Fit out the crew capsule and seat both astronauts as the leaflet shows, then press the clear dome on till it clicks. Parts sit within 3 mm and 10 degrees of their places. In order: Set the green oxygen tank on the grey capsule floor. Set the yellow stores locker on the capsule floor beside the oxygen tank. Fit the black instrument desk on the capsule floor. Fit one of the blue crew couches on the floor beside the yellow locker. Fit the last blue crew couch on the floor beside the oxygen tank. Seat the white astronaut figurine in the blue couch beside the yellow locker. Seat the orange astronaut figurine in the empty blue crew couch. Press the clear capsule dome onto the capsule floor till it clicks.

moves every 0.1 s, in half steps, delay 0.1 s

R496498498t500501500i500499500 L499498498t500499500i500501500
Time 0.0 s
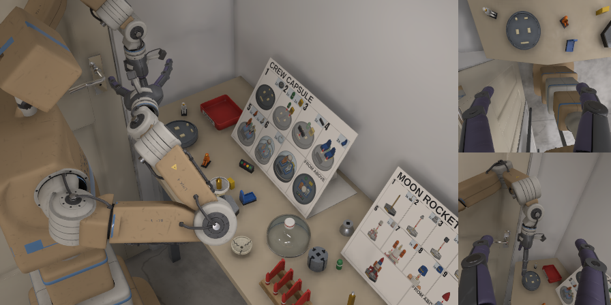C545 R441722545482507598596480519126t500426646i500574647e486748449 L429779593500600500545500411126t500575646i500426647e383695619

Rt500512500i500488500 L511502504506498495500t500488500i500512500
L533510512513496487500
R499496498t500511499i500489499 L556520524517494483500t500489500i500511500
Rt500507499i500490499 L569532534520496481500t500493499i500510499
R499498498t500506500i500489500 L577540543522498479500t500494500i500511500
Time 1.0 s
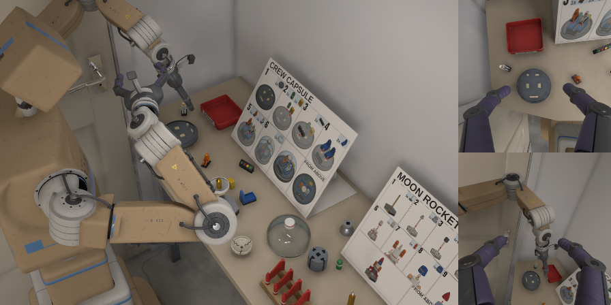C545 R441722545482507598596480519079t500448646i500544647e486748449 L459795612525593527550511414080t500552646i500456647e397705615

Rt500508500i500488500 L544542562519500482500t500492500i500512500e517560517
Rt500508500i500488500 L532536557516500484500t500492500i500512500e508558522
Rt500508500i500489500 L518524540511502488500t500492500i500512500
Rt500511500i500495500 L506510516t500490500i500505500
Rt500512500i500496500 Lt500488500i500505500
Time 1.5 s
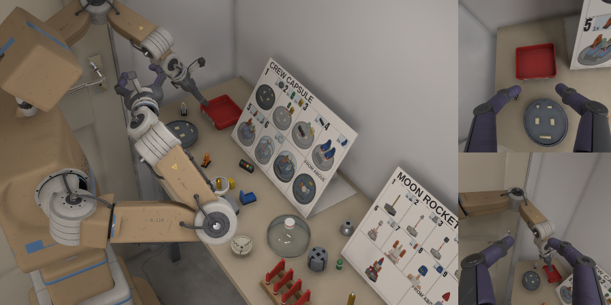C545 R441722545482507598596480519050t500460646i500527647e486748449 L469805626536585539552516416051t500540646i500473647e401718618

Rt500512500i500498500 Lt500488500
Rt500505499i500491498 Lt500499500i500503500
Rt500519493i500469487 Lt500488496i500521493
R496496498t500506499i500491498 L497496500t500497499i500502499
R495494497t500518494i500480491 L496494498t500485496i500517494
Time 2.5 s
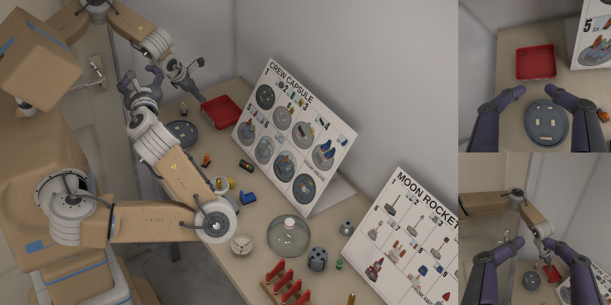C545 R440722545482507598596480519030t500476646i500522646e486747449 L468805626537585539552516416030t500524646i500478646e401718619

B501494493
B502486482
B504476469
B505467457
B506458447
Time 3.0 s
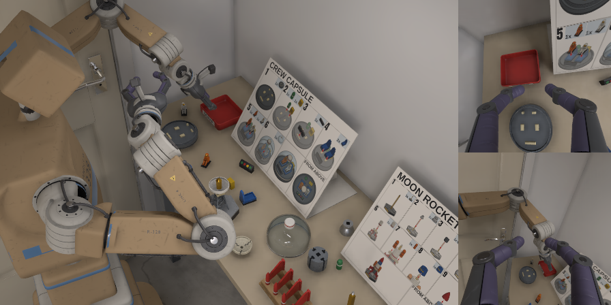C545 R445722538487507599597480514032t500475646i500524647e486748439 L477805617539585536547516413032t500524646i500477646e410718612

B506451438
B507446431
B507441425
B507440423
B507438421
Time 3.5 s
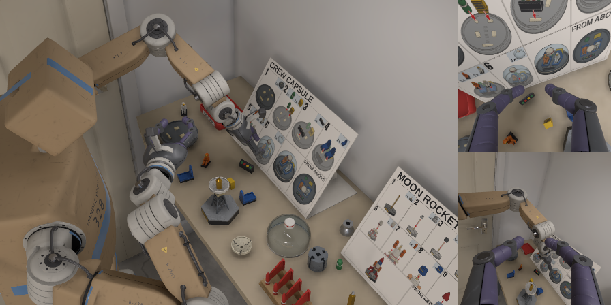C545 R466722492514507599597480488032t500475646i500524647e481747392 L518805560547585525523516404032t500524646i500477646e448718579

B507440423
B506443427
B506446431
B506453441
B505459448
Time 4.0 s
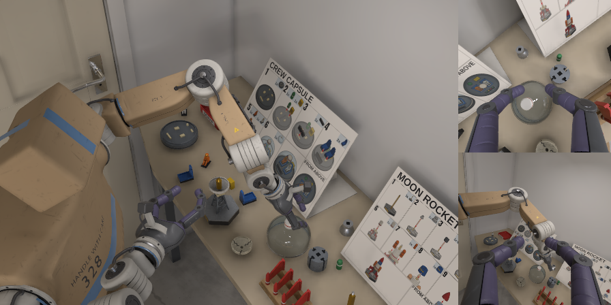C545 R474722441540507592590480462032t500475646i500524647e462747341 L543804492552585512496516401032t500524646i500477646e480718530

B504469460
B503478471
B502488484
hold
hold
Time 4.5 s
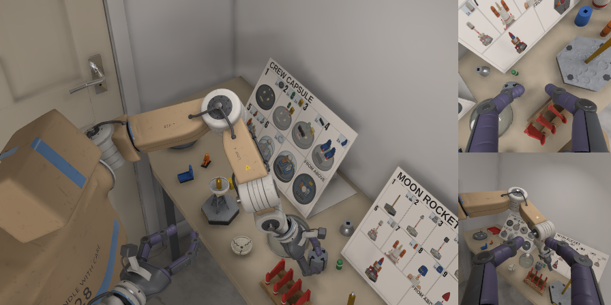C545 R473722419550507586586480452032t500475646i500524647e447747318 L547804463553585506485516402032t500524646i500477646e491718502

hold
hold
hold
hold
hold
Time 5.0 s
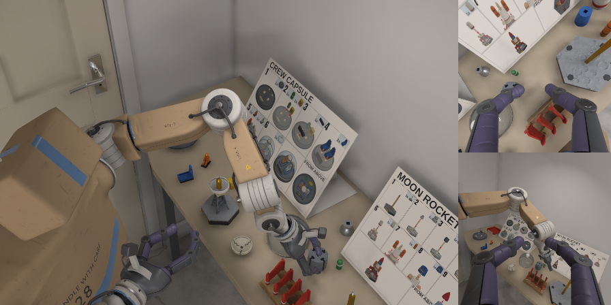C545 R474722420550507586586480452032t500475646i500524647e447747318 L547805463553585506485516402032t500524646i500477646e491718502

hold
L509512521490500498500
L522530539480498498500
L532548554475488495500
L536554559475480492500e500564565
L536550559485474494500e501560538
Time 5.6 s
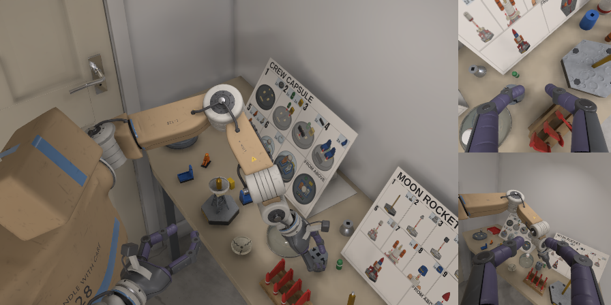C545 R474722420550507586586480452032t500475646i500524647e447747318 L552811470554584498489505401032t500524646i500477646e491724512

L532542554496472495500e507546502
L526538541500476497500
L517532527502482499500
L509516514
L501504504
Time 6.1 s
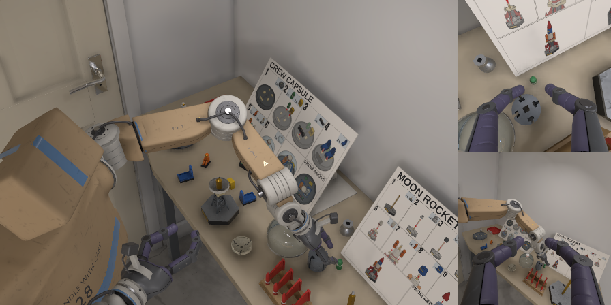C545 R474722420550507586586480452032t500475646i500524647e447747318 L560822482557582505509499400032t500524646i500476646e492735516

L497498500502500499500
hold
hold
L497496500
hold
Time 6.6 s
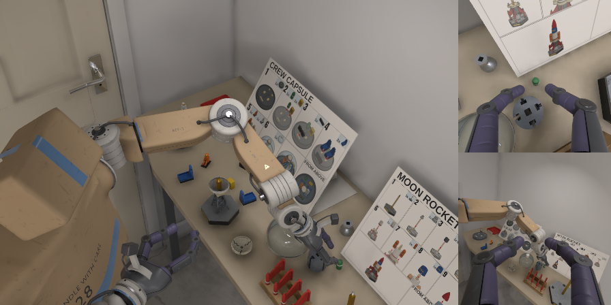C545 R474722420550507586586480452032t500475646i500524647e447747318 L561824483557582507512500401032t500524646i500476646e492736515

hold
L496494498
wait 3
L513524500
L524550501499500498500
L524552501
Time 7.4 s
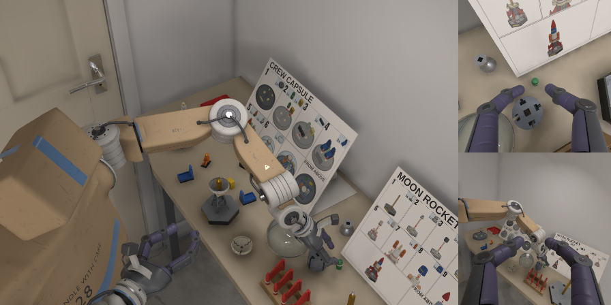C545 R474722420550507586586480452032t500475646i500524647e447747318 L562826483557582507512500401032t500524646i500477646e493737514

L516536500
L508522501
L503512500
hold
hold
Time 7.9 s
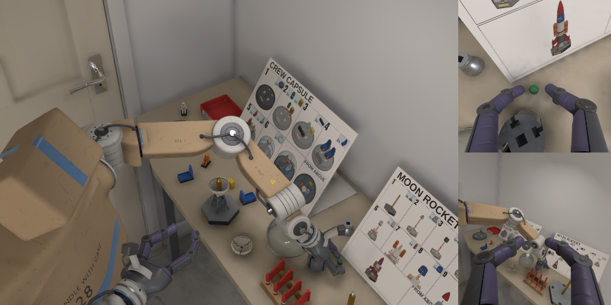C545 R474722420550507586586480452032t500475646i500524647e447747318 L566835483557582507512500401032t500524646i500476646e493745510

hold
Lt500488500i500512500
hold
Lt500498499i500502499
Lt500495498i500508497
Lt500491497i500513495
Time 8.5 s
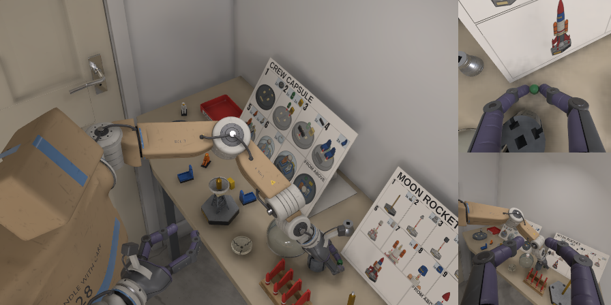C545 R474722420550507586586480452032t500475646i500524647e447747318 L566836483557582506512500401014t500515646i500485647e493745510

Lt500487496i500517494
hold
Li500515494
L498492501
L498486501
